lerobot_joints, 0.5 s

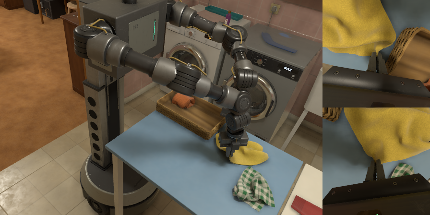R joints 85 -8 -125 41 -56 21 23, 650 -36 47, 6 9 -99, 81 58 10, 4. L joints 83 10 -107 69 -68 2 60, 585 109 48, 0 -5 -100, -100 0 0, 4. Torso joints 777. Base. Camera 769 -894 903, -39 68 -62, 83 55 9
{"right_j1.pos": 85.4, "right_j2.pos": -8.3, "right_j3.pos": -124.5, "right_j4.pos": 41.4, "right_j5.pos": -56.3, "right_j6.pos": 21.2, "right_j7.pos": 22.8, "right_grip.pos": 4, "left_j1.pos": 83.5, "left_j2.pos": 9.9, "left_j3.pos": -107.0, "left_j4.pos": 68.5, "left_j5.pos": -68.1, "left_j6.pos": 2.1, "left_j7.pos": 59.8, "left_grip.pos": 3, "t1.pos": 776.7, "forward.pos": 0.0, "left.pos": 0.0, "turn_left.pos": 0.0}

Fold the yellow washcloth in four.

{"right_j1.pos": 85.4, "right_j2.pos": -8.4, "right_j3.pos": -124.4, "right_j4.pos": 41.5, "right_j5.pos": -56.4, "right_j6.pos": 21.0, "right_j7.pos": 22.9, "right_grip.pos": 2, "left_j1.pos": 83.5, "left_j2.pos": 10.0, "left_j3.pos": -107.0, "left_j4.pos": 68.8, "left_j5.pos": -68.2, "left_j6.pos": 2.1, "left_j7.pos": 59.9, "left_grip.pos": 0, "t1.pos": 776.8, "forward.pos": 0.0, "left.pos": 0.0, "turn_left.pos": 0.0}
